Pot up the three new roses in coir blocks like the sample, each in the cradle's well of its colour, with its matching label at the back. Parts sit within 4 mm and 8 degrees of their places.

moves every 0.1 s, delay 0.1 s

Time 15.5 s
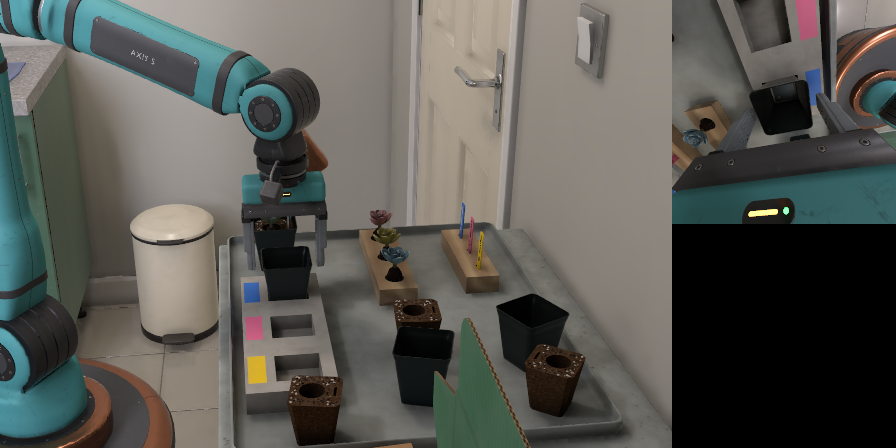C524 R480643537500600500401500489086

R512467495500498500500
R526467489500495500500
R542475481500493500500
R554484476500491500500
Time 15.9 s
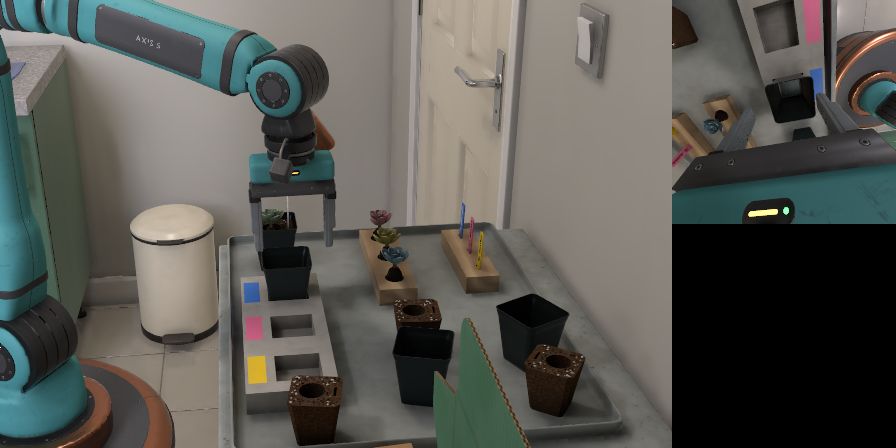C524 R484634535500600500401500486086

R561492473500490500500
R564496472500490500500
R564498472500490500500
R564499472500490499500
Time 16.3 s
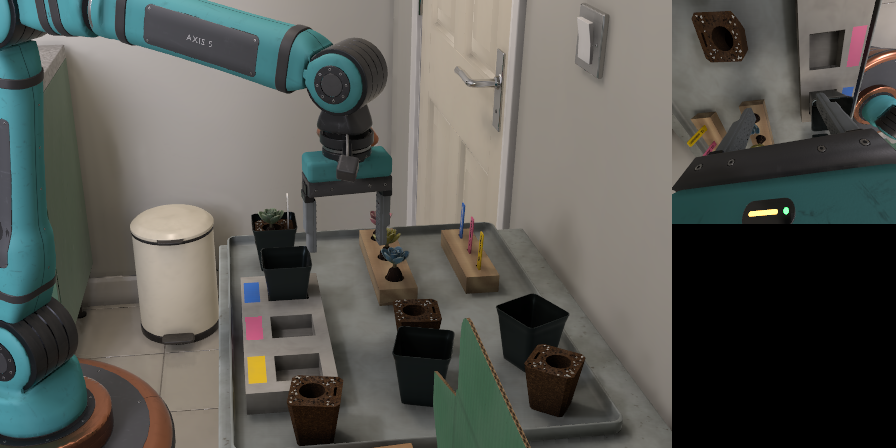C524 R504631526500600500403500476086

R564499472500489499500
R564500472500489499500
R564500471500490499500
R564502471499490500500
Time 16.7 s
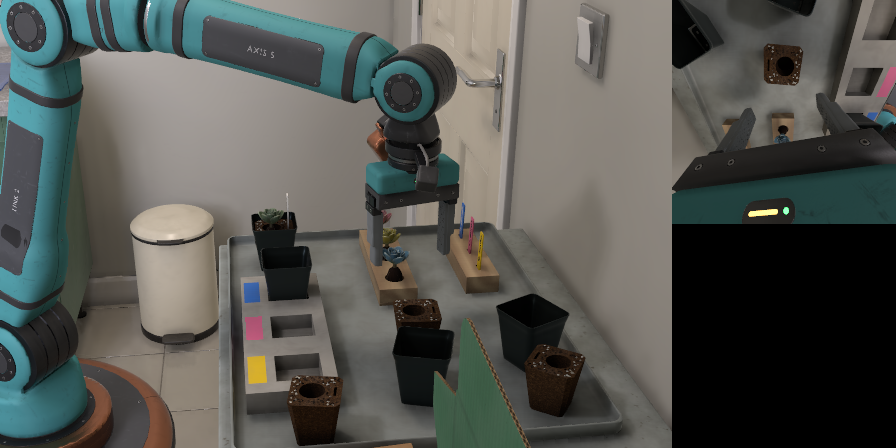C524 R524631517500600501406500465086

R563503472499490500500
R563506472499490500500
R560510474500490499500
R555515476500491499500
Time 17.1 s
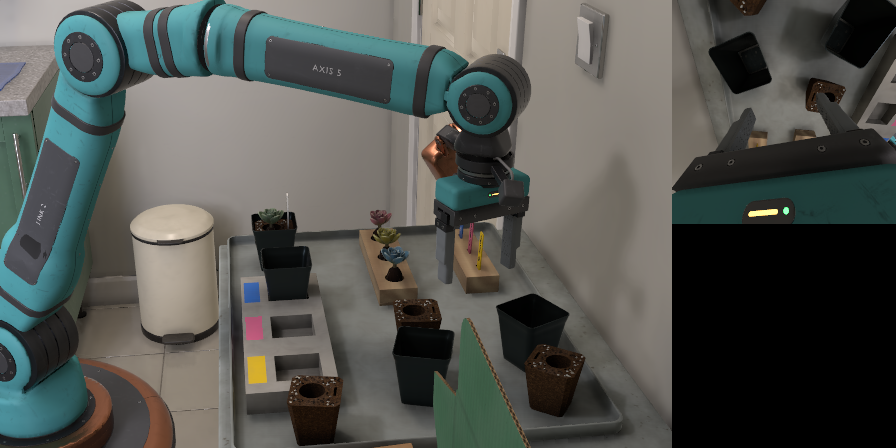C524 R545633508499600500411500455086

R542518481500493499500
R528519488500495499500
R514513494
hold
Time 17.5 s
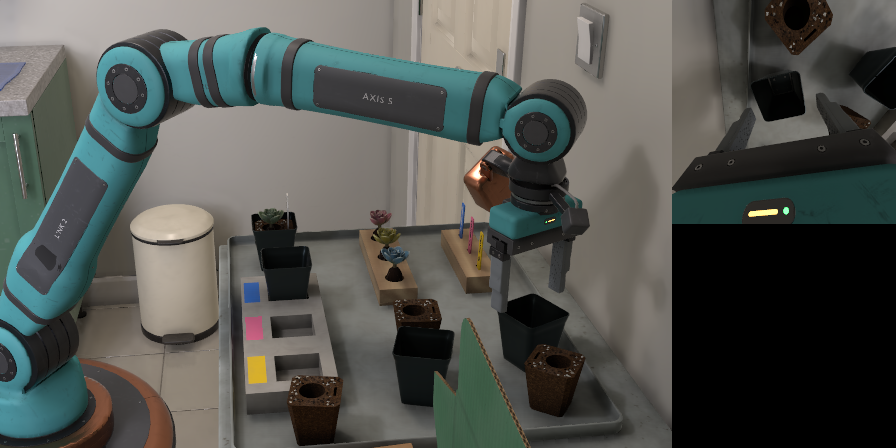C524 R559639501500600501415500448086

hold
R499499500499500500500
hold
hold
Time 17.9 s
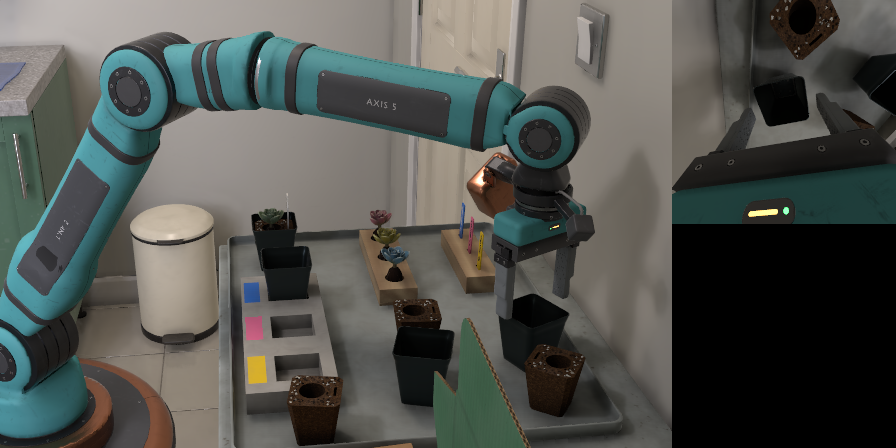C524 R559640501500600500415500447086

hold
R499500502
R500502502
R500504503
R500505502
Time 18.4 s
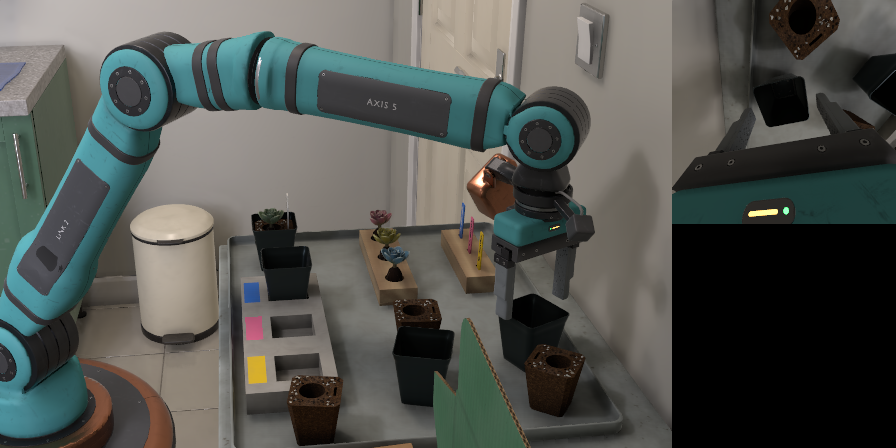C524 R559641501500600500415500447086

R499505502
R499506501
R499506501
R499506501
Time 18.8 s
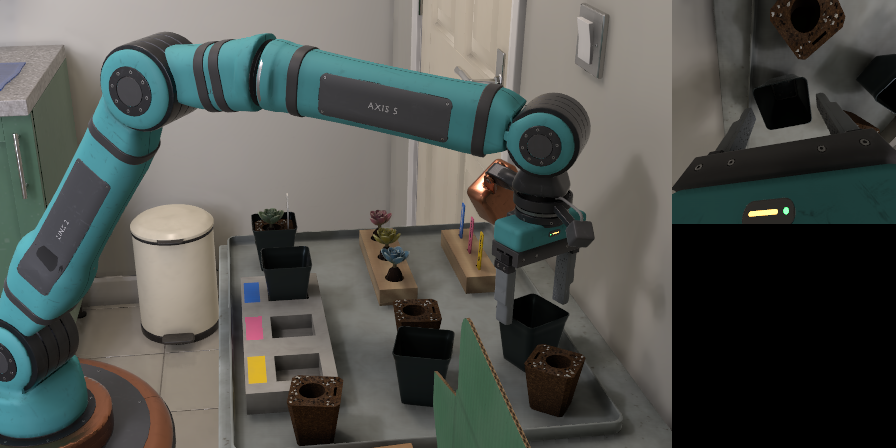C524 R560643501500600500415500447086

R499506501
hold
hold
hold
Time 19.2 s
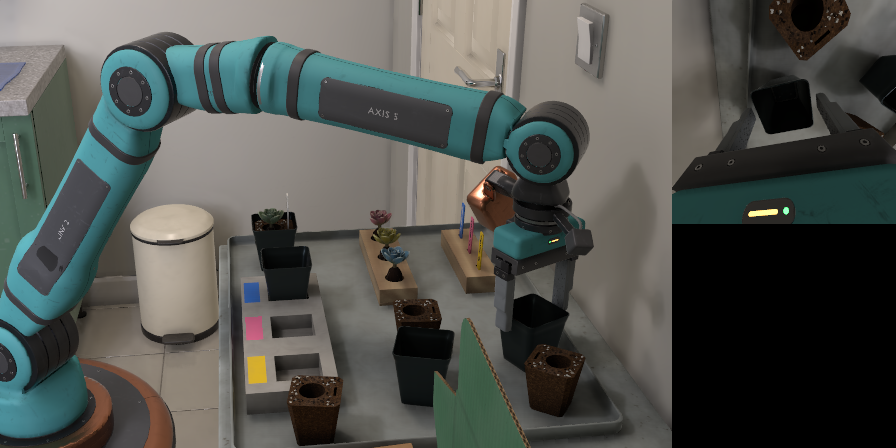C524 R560645502500600500415500447086

R499499501500500500483
hold
hold
hold
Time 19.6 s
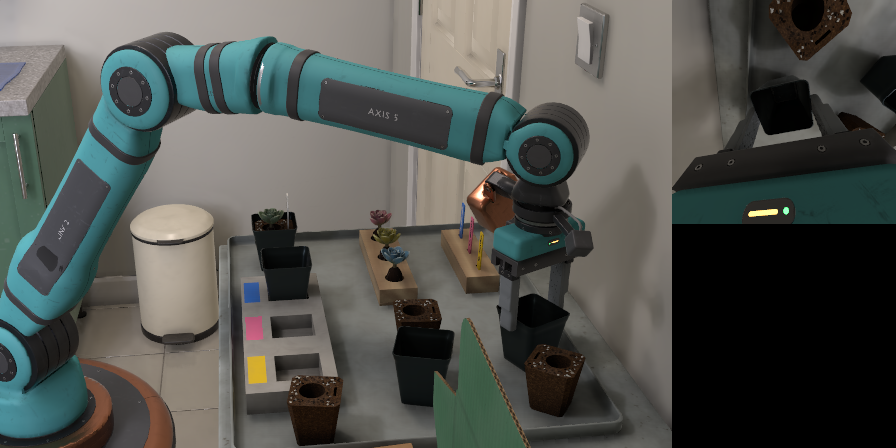C524 R560645502500600500415500447069

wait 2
R498486501
R495473501500501500500
R486455502500503499500
R474447504500505500500
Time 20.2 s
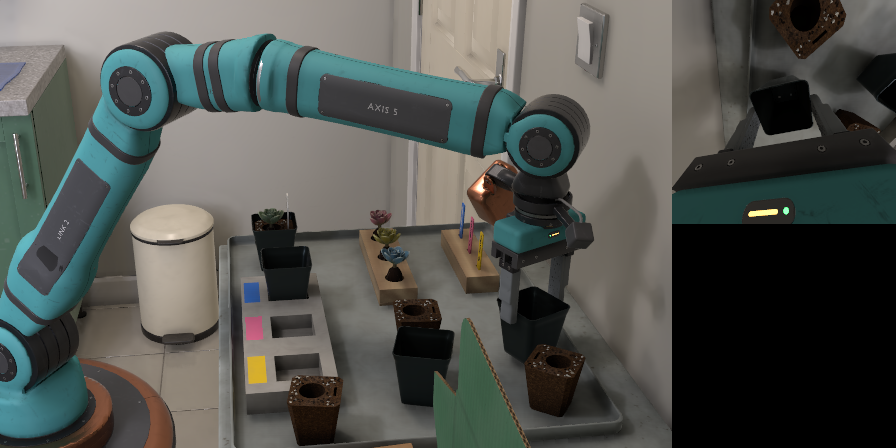C524 R559641502500600500415500448069

R457452506500507500500
R443463508500509500500
R432479509500511500500
R427489511500512500500
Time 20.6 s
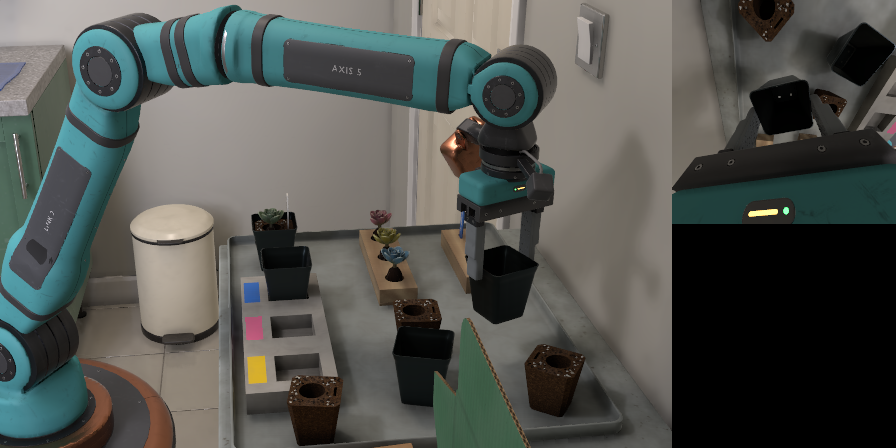C524 R546628503500600500411500455069

R426495511500512500500
R425498511500512500500
R425499511500512500500
R425500511500512500500
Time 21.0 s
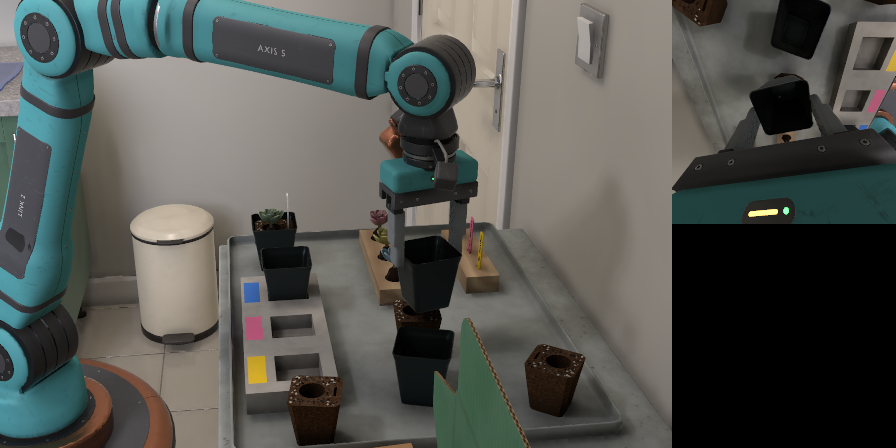C524 R523626506501600500406501467069

R425502511500512501500
R426505510500512501500
R428510510500511501500
R434514509500511500500
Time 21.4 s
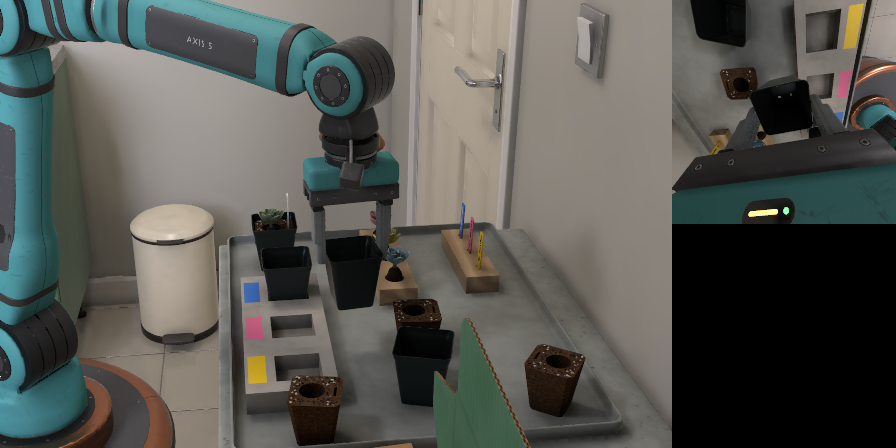C524 R499627510500600500402500480069

R448519508500508500500
R465520506500506500500
R482516504
R492508502
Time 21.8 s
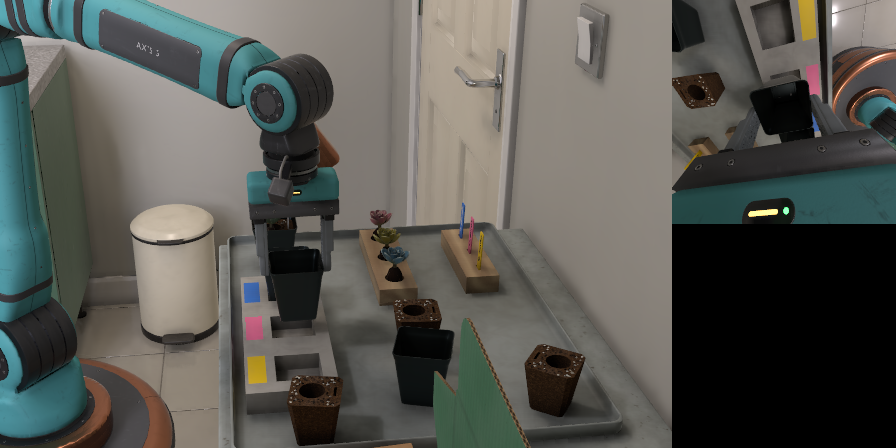C524 R484634512501600500401501489069

hold
hold
hold
R499504501
R499510501
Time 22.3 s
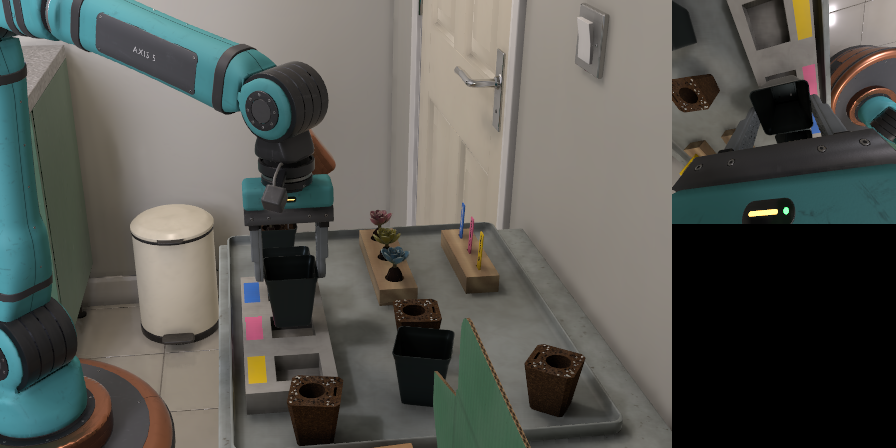C524 R483635512500600500401500489069

R499516501
R499519501
R499517501
R499514501
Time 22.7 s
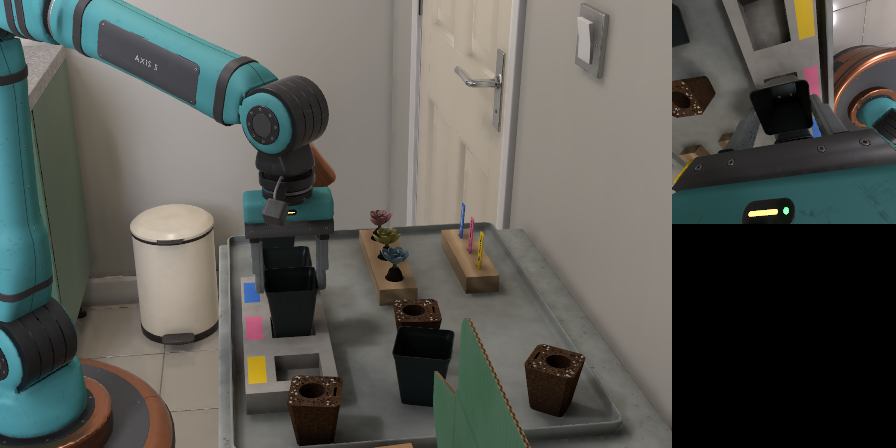C524 R483640512500600500401500489069

R499508500
R499503500
hold
hold
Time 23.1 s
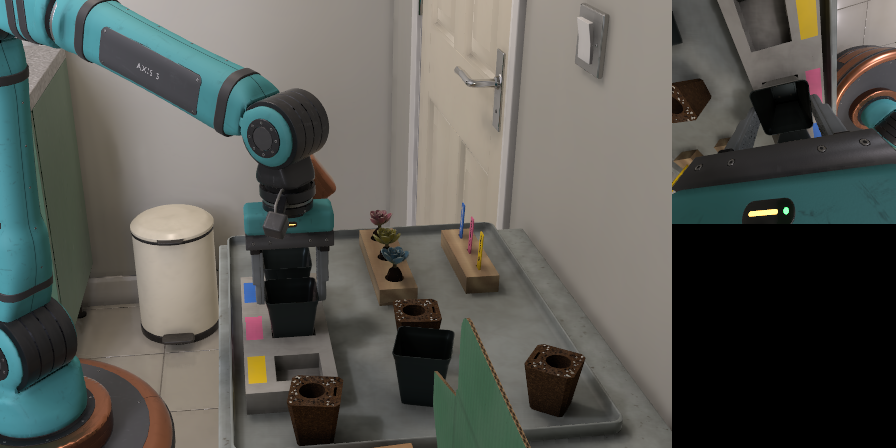C524 R483643512500600500401500489069

hold
R499498501500500500516
hold
hold
R499499501
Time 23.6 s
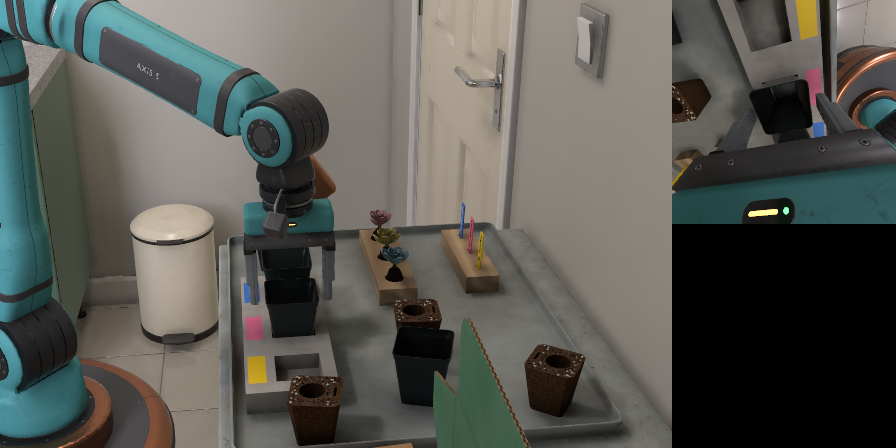C524 R483643512500600500401500489085

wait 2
R499487501
R500476500
R506467495499501500500
R514468489499503501500
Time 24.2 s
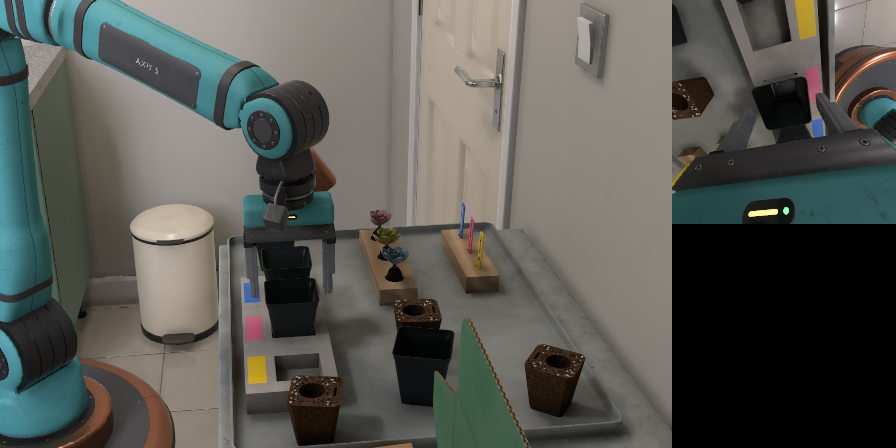C524 R483639512500600500401500489085

R529475478500506501500
R542482469500509500500
R552489462500512500500
R556494459500513500500
